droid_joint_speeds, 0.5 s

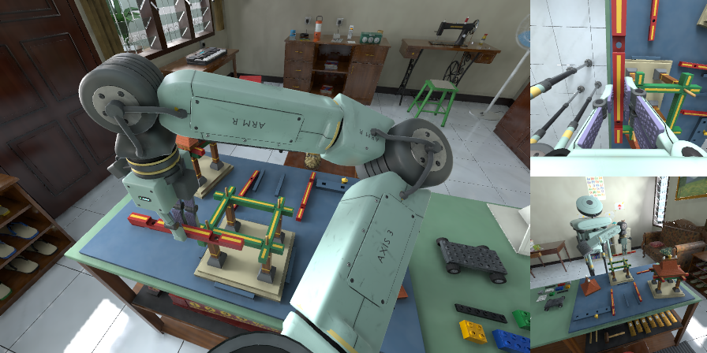R joints 44 107 -56 129 -55 103 23, 491 132 229, 1 1 -100, 95 -31 0, 15. Torso joints 610. Base. Camera 241 -5 567, 75 -4 -66, -6 -100 0

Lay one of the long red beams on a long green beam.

[0.58, 0.00, 0.09, 0.02, 0.08, 0.05, -0.52, 1.00, 0.000, 0.000, 0.000, 0.000]
